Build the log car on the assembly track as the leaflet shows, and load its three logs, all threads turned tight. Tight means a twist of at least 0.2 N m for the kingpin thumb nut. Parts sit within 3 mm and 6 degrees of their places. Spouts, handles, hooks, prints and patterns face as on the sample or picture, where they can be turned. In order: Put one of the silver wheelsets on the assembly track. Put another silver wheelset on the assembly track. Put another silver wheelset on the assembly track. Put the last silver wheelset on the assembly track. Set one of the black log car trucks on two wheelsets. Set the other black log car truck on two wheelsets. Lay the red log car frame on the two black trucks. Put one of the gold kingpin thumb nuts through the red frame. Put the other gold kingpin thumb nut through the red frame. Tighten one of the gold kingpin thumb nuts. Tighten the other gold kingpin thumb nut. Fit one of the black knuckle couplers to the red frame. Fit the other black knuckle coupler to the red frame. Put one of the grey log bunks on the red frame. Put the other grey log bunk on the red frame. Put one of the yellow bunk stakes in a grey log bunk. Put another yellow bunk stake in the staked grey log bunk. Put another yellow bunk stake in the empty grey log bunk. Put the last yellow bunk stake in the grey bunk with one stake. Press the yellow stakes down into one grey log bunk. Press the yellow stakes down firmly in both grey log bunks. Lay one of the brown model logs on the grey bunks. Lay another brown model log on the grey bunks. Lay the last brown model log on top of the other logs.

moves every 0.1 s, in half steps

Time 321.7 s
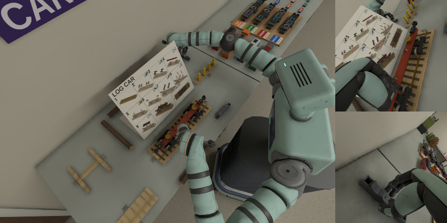C560 R514710478500600500565501576022t513522604i520557605m506557605e572657440 L509679323500600500527500404000t518463567i515460605m505463562e533656232

hold
hold
R504498498t500502500i500496500m500497500
R504498498t500504500i500494500m500494500
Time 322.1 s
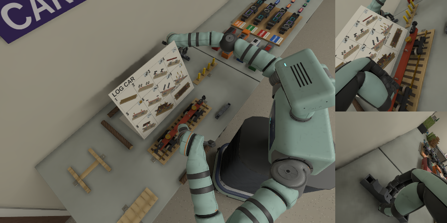C560 R514711478500600500565501576021t513522604i520555606m506556606e572657440 L509679323500600500527500404000t518463567i515460605m505463562e533656232

Rt500504500i500494500
Rt500504500i500493500m500494500
Rt500504500i500493500m500494500
Rt500499500i500499500m500496500
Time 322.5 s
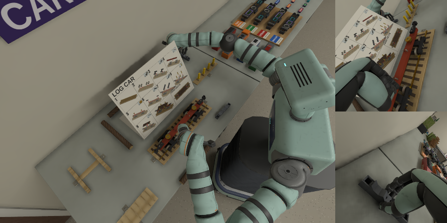C560 R514710478500600500565501576013t513524605i521549607m506550606e572657440 L509679323500600500527500404000t518463567i515460605m505463562e533656232

Rt501508498i499496498m500497498
Rt502516495i498493497m499495497
Rt502522492i498491496m499493495
Rt502520493
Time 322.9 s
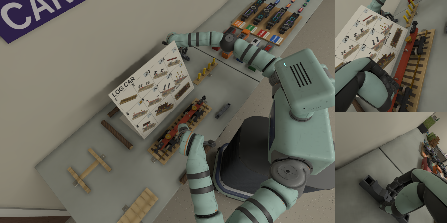C560 R514711478500600500565501576011t513526604i520549606m505550605e572657440 L509679323500600500527500404000t518463567i515460605m505463562e533656232

Rt502520493i498489496m500491496
hold
hold
hold
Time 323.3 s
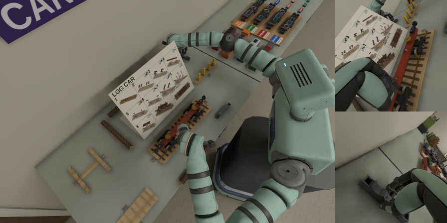C560 R514710478500600500565501576011t513526604i520549606m506550605e572657440 L509679323500600500527500404000t518463567i515460605m505463562e533656232

hold
hold
R506496498
hold
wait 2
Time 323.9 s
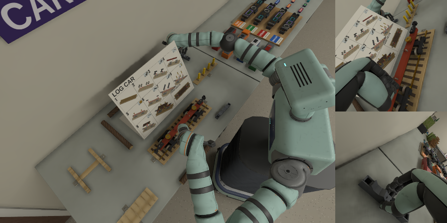C560 R515710478500600500565501576011t513526604i520549606m506550605e572657440 L509679323500600500527500404000t518463567i515460605m505463562e533656232

R504476498
R506454496
R512436492
R519426485500498500500
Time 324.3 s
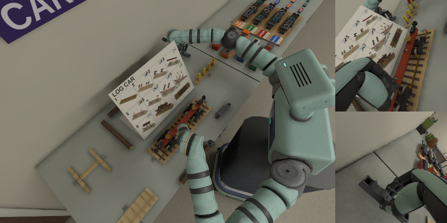C560 R515702478499600500565501576011t513526604i520549606m506550605e573652441 L509679323500600500527500404000t518463567i515460605m505463562e533656232

R533428473500482500500e545440526
R548440460500464500500e572432541
R566458447500452500500
R578470439498444498500
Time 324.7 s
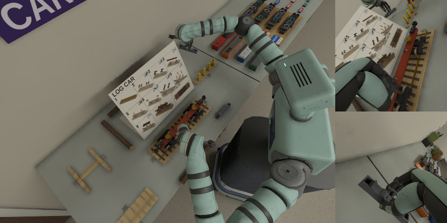C560 R525690470499600501545500589011t513526604i520549606m506550605e590639450 L509679322500600500527500404000t518463567i515460605m505463562e533656232

R581476433498440498500
R579480429498442498500
R573484427498442498500
R565484423498440498500
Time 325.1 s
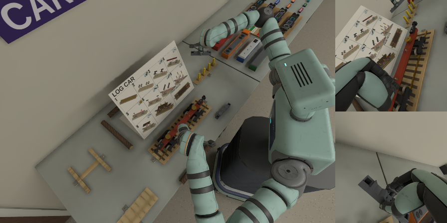C560 R540686456499600500508500600011t513526604i520549606m506550605e612636457 L509679323500600500527500404000t518463567i515460605m505463562e533656232

R553484420498438498500
R539486418498438498500
R523488419498440498500
R509490420498440498500
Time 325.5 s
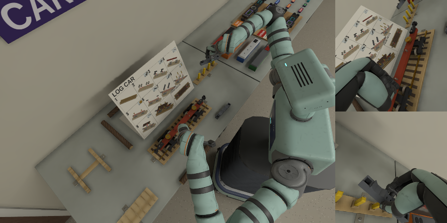C560 R550684437500600500457500590011t513526604i520549606m506550605e622637459 L509679323500600500527500404000t518463567i515460605m505463562e533656232

R497492418498438500500
R489492418500438500500
R477492415500438500500
R466494413498438500500t504520493i498490496m498491496
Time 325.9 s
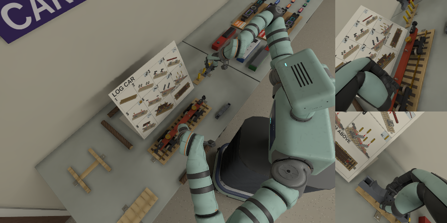C560 R548682419500600501421500562011t513526604i520549606m506550605e619636459 L509679323500600500527500404000t518463567i515460605m505463562e533656233

R460496412498436500500
R458496410498436500500
R456496410498438500500
R456496410498438500500
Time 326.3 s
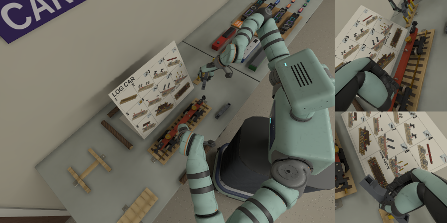C560 R538682400501600501402501520011t514526604i520549606m505549605e606637456 L509679323500600500527500404000t518463567i515460605m505463562e533656233

R456496410498436500500
R456494408498436502500
R456494410498436502500
R456496410498436500500
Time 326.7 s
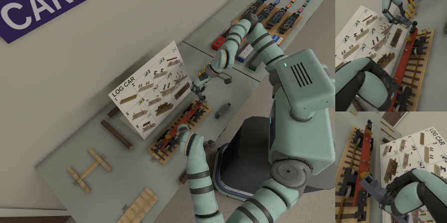C560 R529682381501600501404501472011t514526604i520549606m505549605e590641450 L509679323500600500527500404000t518463567i515460605m505463562e533656232

R454496410498438500500t502520493
R456498412498438502500
R463502423498444502500
R471508439496454502500
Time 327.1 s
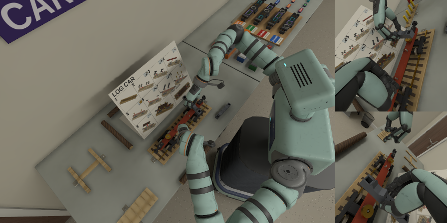C560 R519682363501600502426502433011t513526604i520549606m505549605e574647440 L509679322500600500527500404000t518463567i515460605m505463562e533656232

R484520461496472502500
R493528482
R500516496
R502504500500500500500
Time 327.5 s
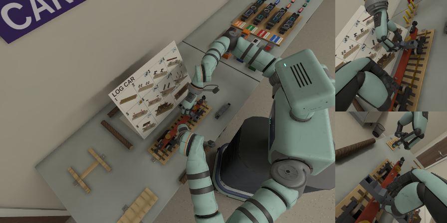C560 R516687357501600500435501424011t513526604i520549606m505549605e570652437 L509679322500600500527500404000t518463567i515460605m505463562e533656232

hold
Rt501520493m500492496
hold
hold
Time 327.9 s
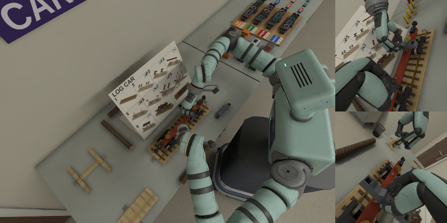C560 R516687357501600500435501424011t513526604i520549606m505549605e570652437 L509679322500600500527500404000t518463567i515460605m505463562e533656232

hold
R502498502
hold
R502496502
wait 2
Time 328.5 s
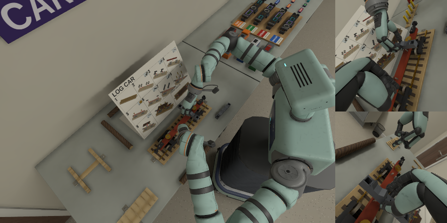C560 R516687357501600500435501424011t513526604i520549606m505549605e570652437 L509679322500600500527500404000t518463567i515460605m505463562e533656232

R502502500
R502506500498502500500
R504510500
R504512502
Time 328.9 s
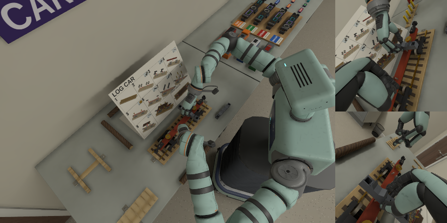C560 R516689357501600500434500425011t513526604i520549606m505549605e570653437 L509679322500600500527500404000t518463567i515460605m505463562e533656232

R502514502
R502514500
hold
hold
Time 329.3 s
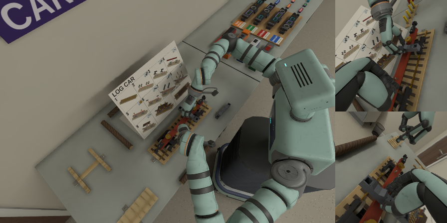C560 R516692357501600500434500425011t512526604i520549606m505549605e570655437 L509679322500600500527500404000t518463567i515460605m505463562e533656232

hold
R502502502t503523491i498488496m499490496
R502504502500502500500t503527488i497486494m499488494
R502508500t503528488
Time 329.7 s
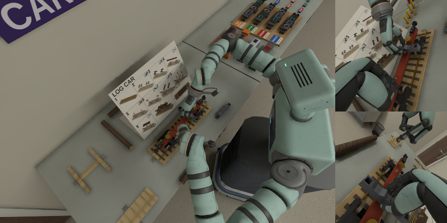C560 R516692357501600499434500425010t512526604i521549606m505550605e570655437 L509679322500600500527500404000t518463567i515460605m505463562e533656232

R502510500i496485494m499487494
R502510502
R502508502
R502508502
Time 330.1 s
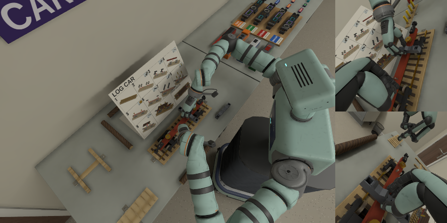C560 R516693357501600499433500425010t512526604i519549606m503549605e570656437 L509679322500600500527500404000t518463567i515460605m505463562e533656232

hold
R502504502
R502500502
hold
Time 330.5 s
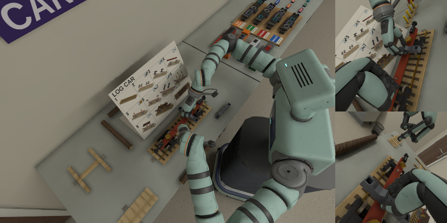C560 R516693357501600499433500425010t512526604i518549606m503549605e570656437 L509679322500600500527500404000t518463567i515460605m505463562e533656233

hold
R502496500
hold
R502498502
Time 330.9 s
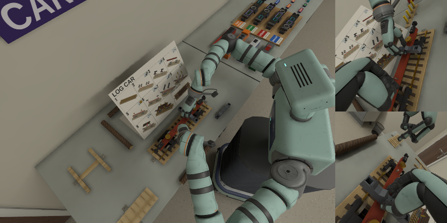C560 R516693357501600499433500425010t512526604i518549606m503549605e569656437 L509679322500600500527500404000t518463567i515460605m505463562e533656232

hold
R502496500
hold
hold
hold
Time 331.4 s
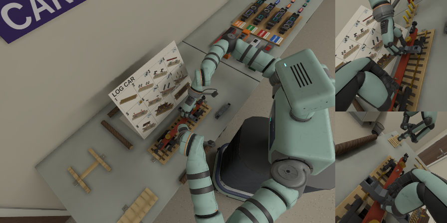C560 R516693357501600499433500425010t512526604i518549606m503549605e569656437 L509679322500600500527500404000t518463567i515460605m505463562e533656232

Rt503527489m501488494
R504498502t501514496i500493498m501494498
R502500502t500499500i500501500m499500500
R502500502m499501500
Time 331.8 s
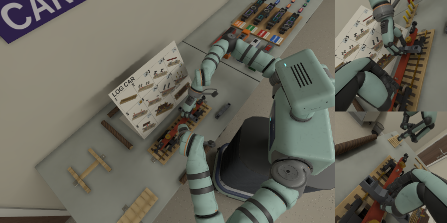C560 R516693357501600499433500425012t512525605i519549606m504550606e570656437 L509679322500600500527500404000t518463567i515460605m505463562e533656232

Rt500499500i499502500m499502500
Rt500499500i499502500m500502500
R502500502t500497500i499503500m500503500
Rt501494499i500508499m501507499
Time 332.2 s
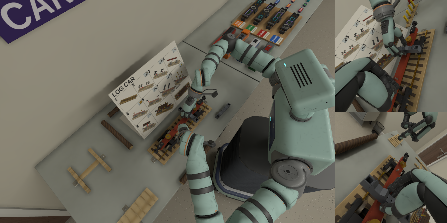C560 R516694357501600500433500425018t511522605i518553606m503553606e570656437 L509679322500600500527500404000t518463567i515460605m505463562e533656232

Rt501496500i501506500
Rt501499500i502504500m502504500
Ri502501500
R502486500
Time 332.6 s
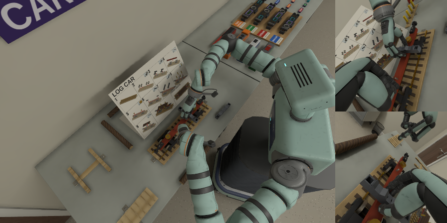C560 R516693357501600500433500425025t512520604i520558606m505558606e570656437 L509679322500600500527500404000t518463567i515460605m505463562e533656232

R502472500
R502456500
R504444500
R504448500
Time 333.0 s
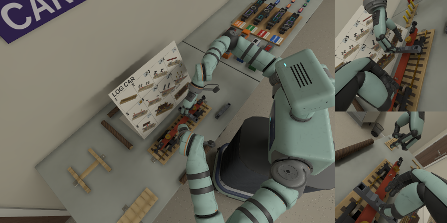C560 R516684357501600500433500426025t512520604i520558606m505558606e570651437 L509679322500600500527500404000t518463567i515460605m505463562e533656232

R502458500
R502472502
hold
hold
R502496500
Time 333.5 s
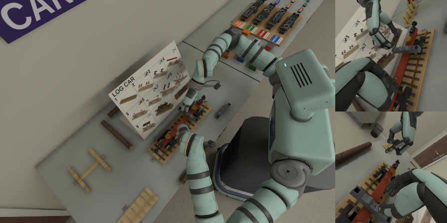C560 R516680357501600500433500425025t512520604i520558606m505558606e570648436 L509679322500600500527500404000t518463567i515460605m505463562e533656232

R504490500502500502500 L504490500
R504478500e504486494 L506478500500500502500e502484504
R506464500e508472492 L506464500e508468504
R508452498e512462490 L506450500e510456506
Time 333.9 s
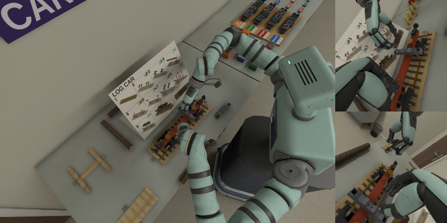C560 R516675357500600501433500425025t512520604i520558606m505558606e571644435 L509675322499600500527500404000t518463567i515460605m505463562e534652232

R506448500e512458490 L506446500e510452508
R502446502e512456490 L504446502500500502500e510452508
R502456502500500502500e510464490 L500454502e508460508
R500456500e510464490 L500456500e508460506
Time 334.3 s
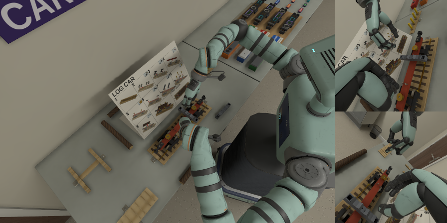C560 R517665357500600501433500425025t512520604i520558606m505558606e574634433 L510664322498600500527501404000t518463567i515460605m505463562e537641233

R500460500e510464490 L500460500e508462506
R502460502e510464490 L502458502500500500500e508460506
R502458502500500500500e510462490 L502458502e508458506
R502460502e508466490 L502460500e506462506
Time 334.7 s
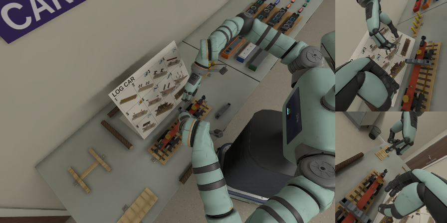C560 R517655357500600501433500425025t512520604i520558606m505558606e577625431 L509654322499600500527500404000t518463567i515460605m505463562e539631234

R502466500e506472490 L502464500e506468506
R500464500e506470490 L500464502e506466508
R500460502e506466490 L500460502e506462508
R502466502500500498500e506474490 L502466500500500498500e504466508
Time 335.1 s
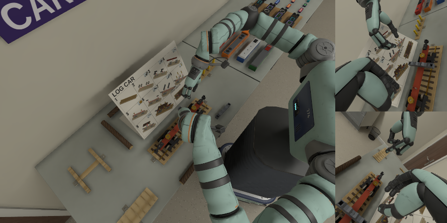C560 R516647357500600501433500425025t512520604i520558606m505558606e579617429 L509646322499600500527500404000t518463567i515460605m505463562e541623235

R502478500e504482492 L502478502e504474506
L500492502
R500498502
R500498502
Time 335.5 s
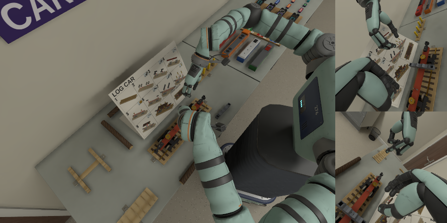C560 R516645357501600501433501425025t512520604i520558606m505558606e579615428 L509644322500600500527500404000t518463567i515460605m505463562e542619235

hold
hold
hold
B500506494
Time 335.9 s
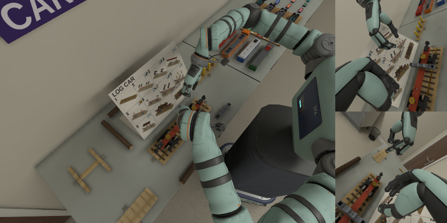C560 R516645357501600501433501425025t512520604i520558606m505558606e579615428 L509644322500600500527500404000t518463567i515460605m505463562e542619235

B499517485
B499529475
B499540466
B498549457
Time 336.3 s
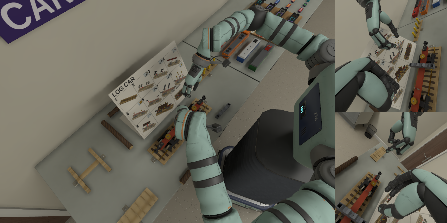C560 R516645356500600500428500430025t512520604i520558606m505558606e583614420 L506644322499600500520500402000t518463567i515460605m505463562e532619231

R499496490500500500500 B498556451
B499561447
B500563444
B500563444
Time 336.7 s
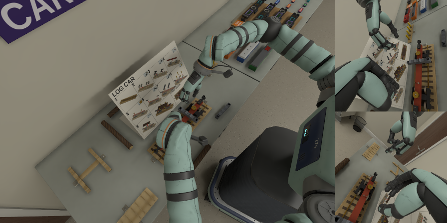C560 R515644348500600500418500443025t512520604i520558606m505558606e592615403 L499644316500600500504500400000t518463567i515460605m505463562e511619224

B499561446
B499557450
B499550457
B499541464
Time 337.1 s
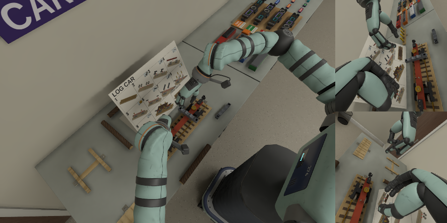C560 R512645342501600500410501456025t512520604i520558606m505558606e597615385 L491644313500600501489500401000t518463567i515460605m505463562e489619221

B499531473
B499520483
B499508493
hold
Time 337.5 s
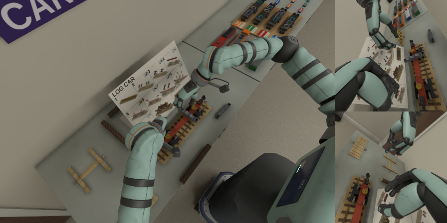C560 R510645341501600500408501461025t512520604i520558606m505558606e599615379 L489644313500600500483500401000t518463567i515460605m505463562e481619221

hold
hold
hold
hold
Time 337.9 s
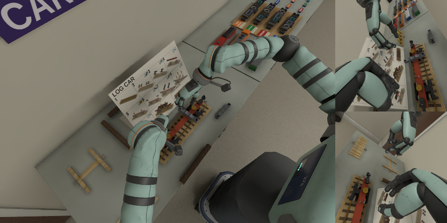C560 R511645342500600500408500461025t512520604i520558606m505558606e598615378 L490644314500600500483500401000t518463567i515460605m505463562e482619220

hold
hold
hold
E498502
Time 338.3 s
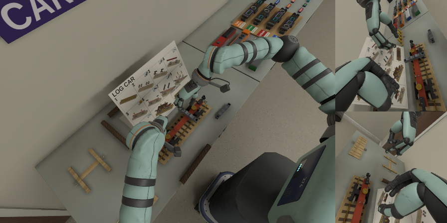C560 R511645341501600500408500461025t512520604i520558606m505558606e598615378 L489644313500600500483500401000t518463567i515460605m505463562e481619220

E487518
E467545
E449568
E444575
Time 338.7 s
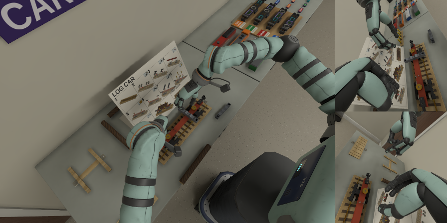C560 R511645341501600500408500461025t512520604i520558606m505558606e598615378 L489644313500600500483500401000t518463567i515460605m505463562e481619220

E457559
hold
hold
hold
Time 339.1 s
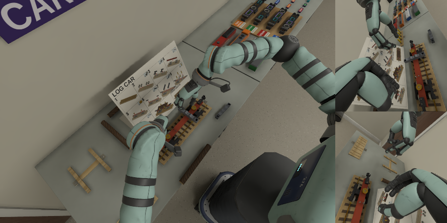C560 R511645341501600500408500461025t512520604i520558606m505558606e598615378 L489644313500600500483500401000t518463567i515460605m505463562e481619220

hold
hold
hold
R506500500500502500500
R518510508500508500500t500499500i500502500m500502500
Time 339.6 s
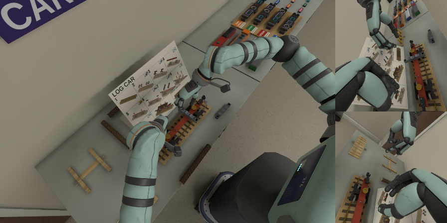C560 R512645342501600500407501463025t512520604i520558606m505558606e599615378 L489644313500600500483500401000t518463567i515460605m505463562e481619220

R533524516500518500500
R550540528500530500500
R562552535500538500500
R572560540500542500500
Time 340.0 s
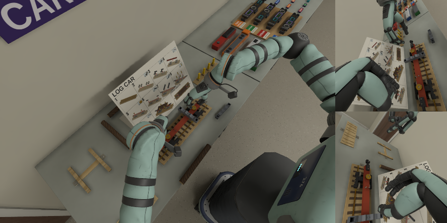C560 R523655348500600500401500486028t512520604i520560606m505560606e610616384 L489644313500600500483500401000t518463567i515460605m505463562e481619220

R576564542500544500500
R576564542500546500500
R575564540500546500500
R575564540500546500500
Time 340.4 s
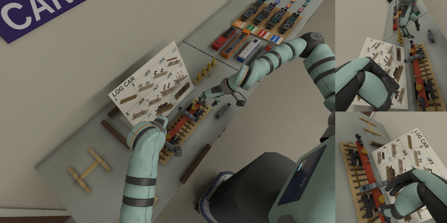C560 R537669357499600500401499517028t512520604i520560606m505560606e626620388 L489644313500600500483500401000t518463567i515460605m505463562e481619220

R573564542501546499500
R573564542501546499500
R575564540499546499500
R570560539499544499500
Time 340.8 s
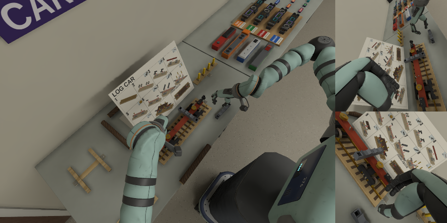C560 R555685367500600499415500553028t512520604i520560606m505560606e640625388 L489644313500600500483500401000t518463567i515460605m505463562e481619220

R562556535501540499500
R548542526501530499500
R535528517501520499500
R518512508500512500500
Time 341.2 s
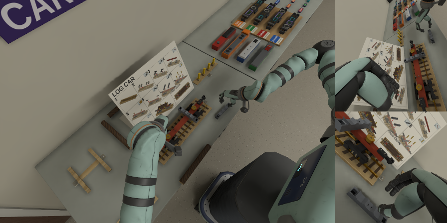C560 R565694373500600500428500570028t512520604i520560606m505560606e647629388 L490644313500600500483500401000t518463567i515460605m505463562e481619220

R506500500500504500500
hold
hold
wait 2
R499498499
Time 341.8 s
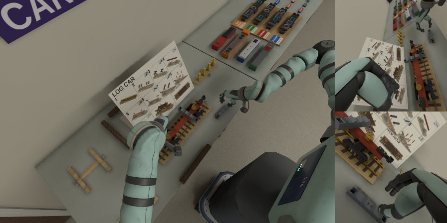C560 R565694373500600500429500570028t512520604i520560606m505560606e647629388 L489644313500600500483500401000t518463567i515460605m505463562e481619220

hold
hold
hold
R502516496
R503536494
